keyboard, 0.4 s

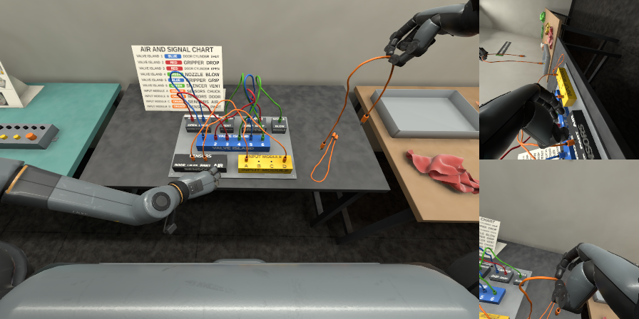R 351 245 437, -33 94 10, 26 -1 97, 0, tips 17 35 108, 24 50 109, 6 45 64, -14 42 56. L -118 576 291, -12 73 67, -97 6 -23, 24, tips 17 -26 123, 25 -67 125, 6 -68 124, -14 -68 121. Base. Head 0 57. Camera 714, 0 84 54, 100 0 0

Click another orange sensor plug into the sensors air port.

L> x1
